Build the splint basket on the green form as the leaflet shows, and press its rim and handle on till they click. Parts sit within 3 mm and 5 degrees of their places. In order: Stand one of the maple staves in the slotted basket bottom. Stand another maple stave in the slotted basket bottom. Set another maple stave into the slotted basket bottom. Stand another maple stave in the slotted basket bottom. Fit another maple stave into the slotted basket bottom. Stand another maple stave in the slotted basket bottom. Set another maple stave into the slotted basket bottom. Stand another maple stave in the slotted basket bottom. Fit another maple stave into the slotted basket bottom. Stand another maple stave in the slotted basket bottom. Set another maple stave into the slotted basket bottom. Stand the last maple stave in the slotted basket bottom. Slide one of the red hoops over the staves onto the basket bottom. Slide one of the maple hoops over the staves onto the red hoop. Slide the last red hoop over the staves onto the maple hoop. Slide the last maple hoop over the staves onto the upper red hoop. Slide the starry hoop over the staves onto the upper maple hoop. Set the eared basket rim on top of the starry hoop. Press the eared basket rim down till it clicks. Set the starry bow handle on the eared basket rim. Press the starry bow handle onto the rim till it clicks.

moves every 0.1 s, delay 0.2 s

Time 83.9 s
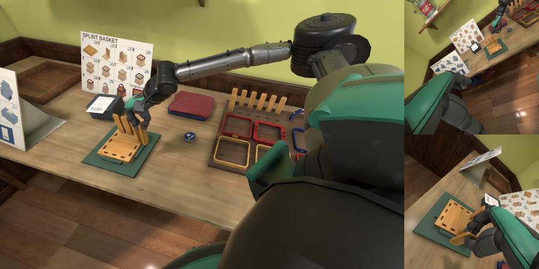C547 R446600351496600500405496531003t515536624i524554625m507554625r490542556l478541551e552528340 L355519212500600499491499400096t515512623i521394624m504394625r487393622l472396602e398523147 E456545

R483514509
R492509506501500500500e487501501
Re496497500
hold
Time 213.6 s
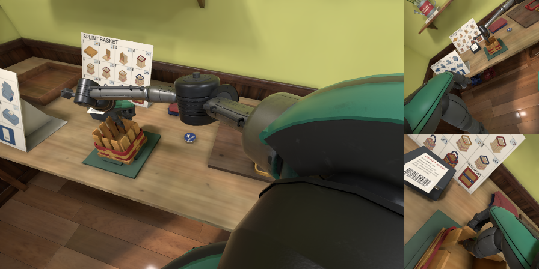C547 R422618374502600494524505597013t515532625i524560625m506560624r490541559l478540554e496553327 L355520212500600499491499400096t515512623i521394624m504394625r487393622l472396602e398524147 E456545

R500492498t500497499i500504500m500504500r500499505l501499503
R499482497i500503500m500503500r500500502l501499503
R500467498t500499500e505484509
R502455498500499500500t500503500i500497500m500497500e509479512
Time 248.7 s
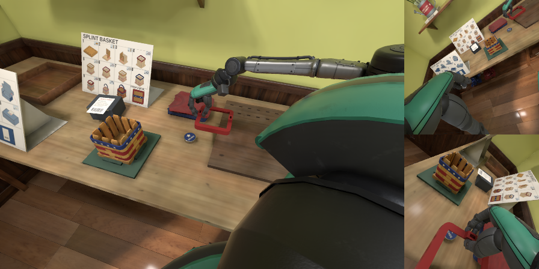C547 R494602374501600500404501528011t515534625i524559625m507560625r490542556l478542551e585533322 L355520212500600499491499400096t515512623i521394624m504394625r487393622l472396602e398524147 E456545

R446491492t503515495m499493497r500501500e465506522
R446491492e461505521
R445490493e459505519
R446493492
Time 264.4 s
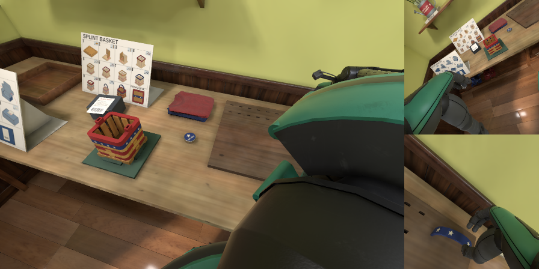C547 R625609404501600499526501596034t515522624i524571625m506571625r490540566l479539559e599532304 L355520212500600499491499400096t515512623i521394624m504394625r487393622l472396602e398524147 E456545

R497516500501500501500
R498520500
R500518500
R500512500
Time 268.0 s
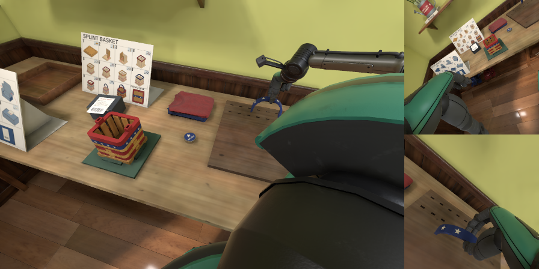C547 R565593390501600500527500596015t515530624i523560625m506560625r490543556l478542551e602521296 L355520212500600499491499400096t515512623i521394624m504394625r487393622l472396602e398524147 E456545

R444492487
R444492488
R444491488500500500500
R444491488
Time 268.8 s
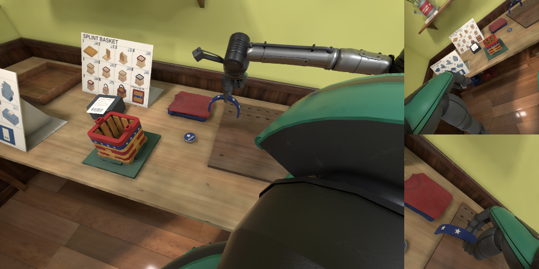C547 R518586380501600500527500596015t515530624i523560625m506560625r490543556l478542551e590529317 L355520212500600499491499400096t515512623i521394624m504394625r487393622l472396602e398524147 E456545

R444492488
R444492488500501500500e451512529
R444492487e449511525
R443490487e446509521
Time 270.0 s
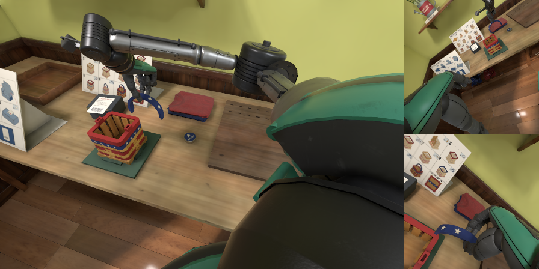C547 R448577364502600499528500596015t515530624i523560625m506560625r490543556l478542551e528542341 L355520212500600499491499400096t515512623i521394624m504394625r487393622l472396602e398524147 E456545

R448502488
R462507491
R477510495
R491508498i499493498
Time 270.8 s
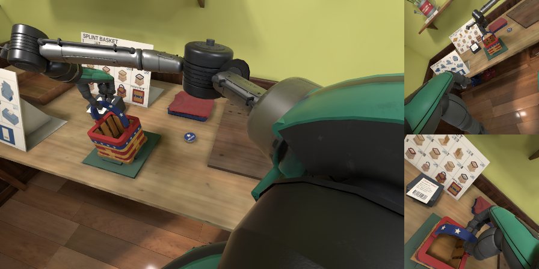C547 R421581357501600500527500596015t516530624i524560626m506560625r490543556l478542551e499539332 L355520212500600499491499400096t515512623i521394624m504394625r487393622l472396602e398524147 E456545

R501495501499499502500
R502497501
R502500501499499501500
hold
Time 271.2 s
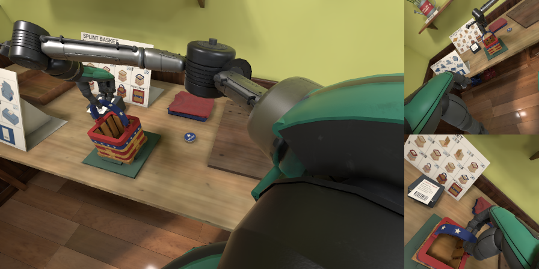C547 R422580358499600499527501596015t516530624i524560626m506560625r490543556l478542551e501539333 L355520212500600499491499400096t515512623i521394624m504394625r487393622l472396602e398524147 E456545

R500500500500500500500
hold
hold
R501501500
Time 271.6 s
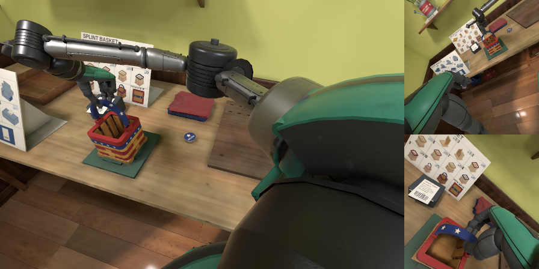C547 R422580358499600498526502597015t516530624i524560626m506560625r490543556l478542551e501539333 L355520212500600499491499400096t515512623i521394624m504394625r487393622l472396602e398524147 E456545

R501503500
R501505500
R500506500
R500506500
R500506500
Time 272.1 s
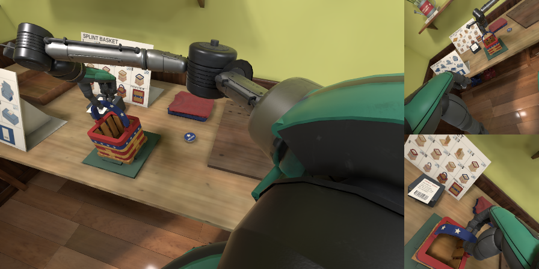C547 R422582358499600498526502597015t516530624i524560626m506560625r490543556l478542551e501540333 L355520212500600499491499400096t515512623i521394624m504394625r487393622l472396602e398524147 E456545

R500504500
hold
hold
hold
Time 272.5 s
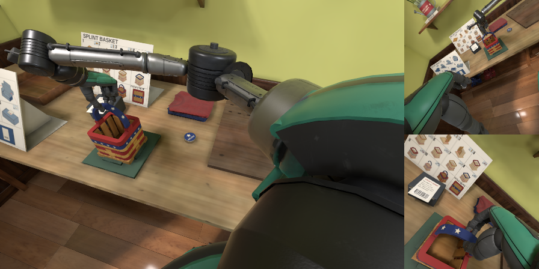C547 R422584358499600498526502597015t516530624i524560626m506560625r490543556l478542551e502541333 L355520212500600499491499400096t515512623i521394624m504394625r487393622l472396602e398524147 E456545

Rt500510497i500495498m499495498
Rt500502500i500499500m500499500
Rt500499500i500501500m500501500
Rt500499500i499502500m500502500
Rt500498500i500502500m500502500
Rt500498500i500503500m500503500
Rt500497500i500503500m500503500
Rt500499500i500504500m500504500r500498504l500500502
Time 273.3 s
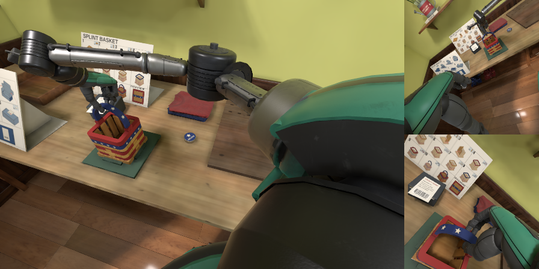C547 R422584358499600498526502597020t515527625i524563626m506562626r490543556l478542551e502541333 L355520212500600499491499400096t515512623i521394624m504394625r487393622l472396602e398524147 E456545

Rl500499503
Rt500501500r500498507l501497504
R500498500l501498505
R500494499r500500504l500500503
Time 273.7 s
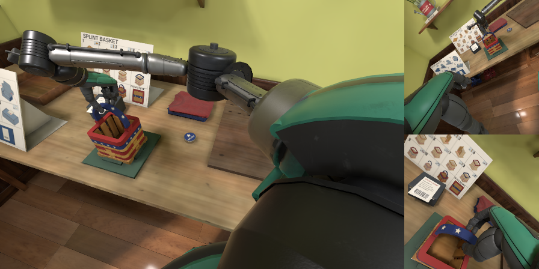C547 R422584358499600498526502597026t515526625i524567626m506567626r490541559l478541553e502541333 L355520212500600499491499400096t515512623i521394624m504394625r487393622l472396602e398524147 E456545

R499489498501501500500r500500502l500500503
R498487498r500500502
R498489498501501499500
R499494499r500500501l500500501
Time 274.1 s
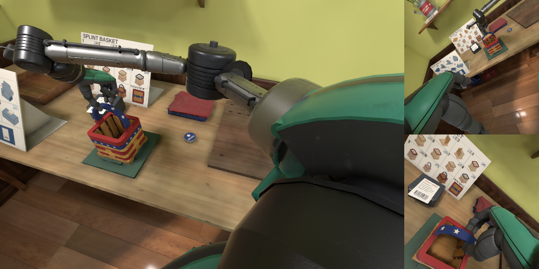C547 R422581358499600499527501596026t515526625i524567626m506567626r490541564l478539558e501540333 L355520212500600499491499400096t515512623i521394624m504394625r487393622l472396602e398524147 E456545

hold
hold
R501499500t500505500i500494500m500495500
Rt500506500i500493500m500494500
Ri500493500m500494500
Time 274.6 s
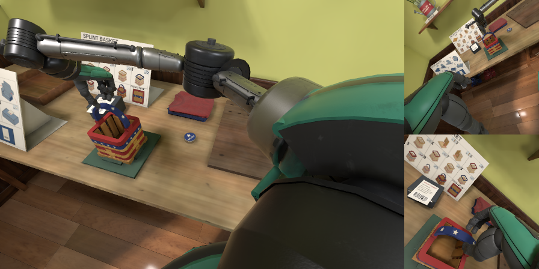C547 R421579357500600500527500596026t515526625i524567626m506567626r490541566l478539559e500539333 L355520212500600499491499400096t515512623i521394624m504394625r487393622l472396602e398524147 E456545

R500500500t500505500i500493500m500494500
Rt500505500i500493500m500494500
Rt500505499i500492499m500494499
Rt499505500i500494499m500494499
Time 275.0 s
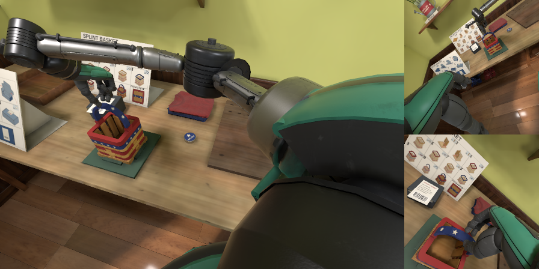C547 R421579357500600500527500596012t515533625i524559626m506560626r490541566l478539559e500539333 L355520212500600499491499400096t515512623i521394624m504394625r487393622l472396602e398524147 E456545

Rt499504500m500495500
Rt500504500
Rt500504500m500499500
Rt501505498i499497499m500498498
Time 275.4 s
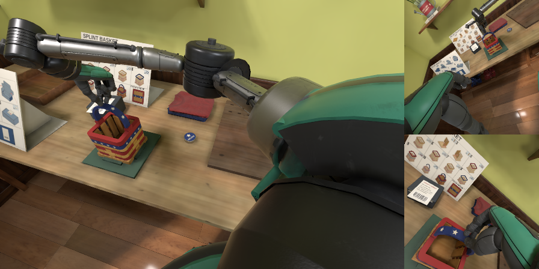C547 R421579357500600500527500596000t515539625i524551625m506552625r490541566l478539559e500539333 L355520212500600499491499400096t515512623i521394624m504394625r487393622l472396602e398524147 E456545

Rt501510496i498495498m500495497r500500497l501500498
Rt501513495i498493498m499493497
R500500500t500503499i499498499m500498499r500500497l501501497
R500503500r500500497
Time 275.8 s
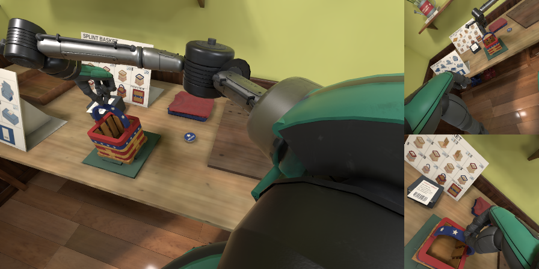C547 R421579357500600500527500596000t515542624i524550625m506551625r490541565l478539559e500539333 L355520212500600499491499400096t515512623i521394624m504394625r487393622l472396602e398524147 E456545

R500506500r500500497l500500498
R501507500m500499500r500501498l500500498
R501507500t501505499
R500508500m499498500
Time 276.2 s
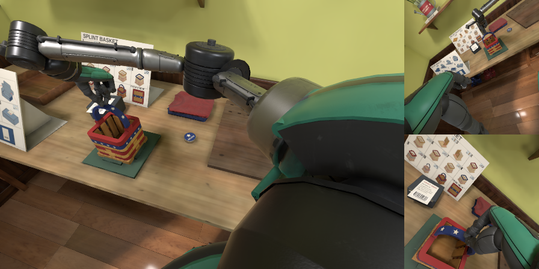C547 R421580357500600500527500596000t514540624i523548625m507550624r490541561l479540556e500540333 L355520212500600499491499400096t515512623i521394624m504394625r487393622l472396602e398524147 E456545

R500509500t502509497i500498499m499497499
R500510500t502510497i500497499
R501511500t502511497m500497499r500500499l500501499
R501512501t502512496r500501498
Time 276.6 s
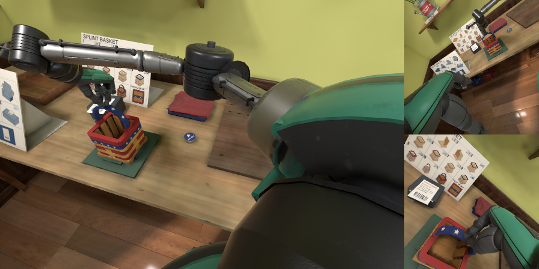C547 R421581358499600500527500596000t514540624i523547625m506549624r490541560l479540554e500540333 L355520212500600499491499400096t515512623i521394624m504394625r487393622l472396602e397524148 E456545

Ri498496498m500496498l500501499
Rt502514495m500495498r499501498l500501499
Ri498495498l500501498
R500511501r500501498
hold
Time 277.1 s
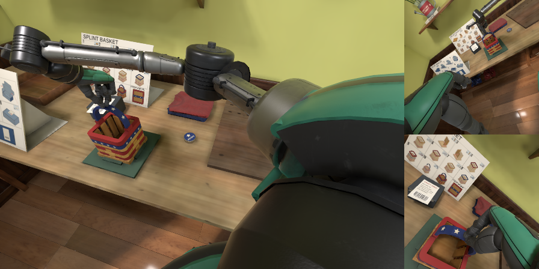C547 R421581358499600500527500596000t514541624i523547624m506548624r490542558l478541553e500541333 L355520212500600499491499400096t515512623i521394624m504394625r487393622l472396602e397524148 E456545

R500508501
R500500500
R503489499t502513495i499496498m499497498
R512476495t501503498i501505501m500505500r500499502l501499502e512485507
R523470490t501487500i501519502m501518501r500498506l500499503e523476512
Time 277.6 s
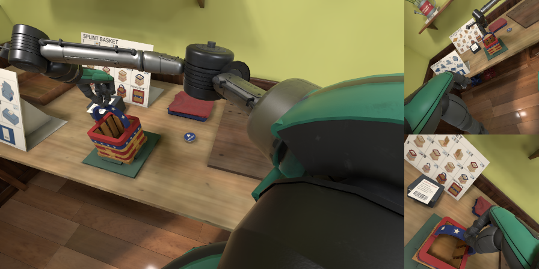C547 R421581357500600500527500596000t514541624i523547625m507549625r490543556l478542551e500540333 L355520212500600499491499400096t515512623i521394624m504394625r487393622l472396602e398524147 E456545

R535477484t501479501i502524502m501523501r500498508l500498504e531475514
R542487480500500500500t500480501i501522500m500519501l501498506e538475514
R543492480i500513499m499510500r500499504l501499505e539472511
R540495481i499505499r500500502e535473507
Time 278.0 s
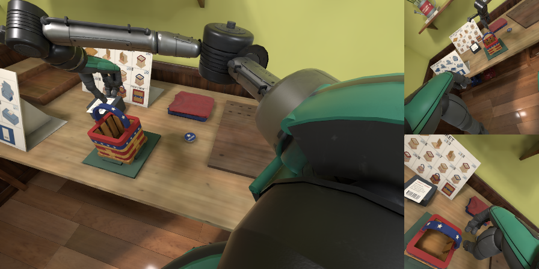C547 R432571352499600501527500596025t515527625i524566627m507568625r490541563l478540555e508533337 L355520212500600499491499400096t515512623i521394624m504394625r487393622l472396602e398524148 E456545

R532495485r500500501e528480504
R523498489e520486502
R512499494
hold
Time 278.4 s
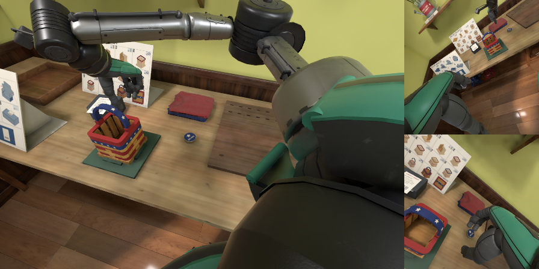C547 R447569345499600501527499596040t515520624i524574626m506574625r490540566l479539559e523523340 L355520212500600499491499400096t515512623i521394624m504394625r487393622l472396602e398523147 E456545

R500500500
hold
hold
hold
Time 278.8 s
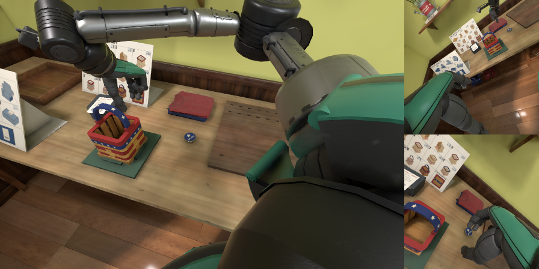C547 R449569344500600500527500596040t515519624i524574626m506574625r490540566l479539559e525521340 L355520212500600499491499400096t515512623i521394624m504394625r487393622l472396602e398524147 E456545

hold
hold
hold
hold
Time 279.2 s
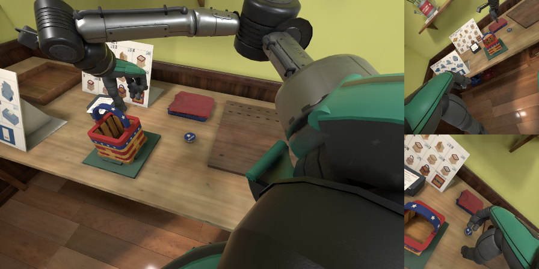C547 R449569344500600500527500596040t515519624i524574626m506574625r490540566l479539559e525521340 L355520212500600499491499400096t515512623i521394624m504394625r487393622l472396602e398524147 E456545

hold
hold
hold
hold
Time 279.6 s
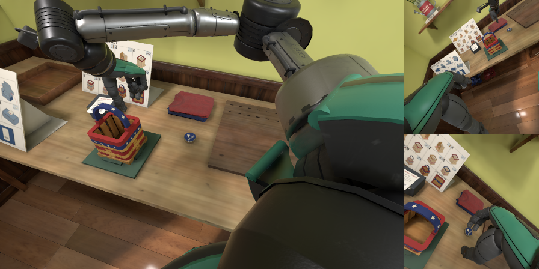C547 R449569344500600500527500596040t515519624i524574626m506574625r490540566l479539559e525521340 L355520212500600499491499400096t515512623i521394624m504394625r487393622l472396602e398524147 E456545

done
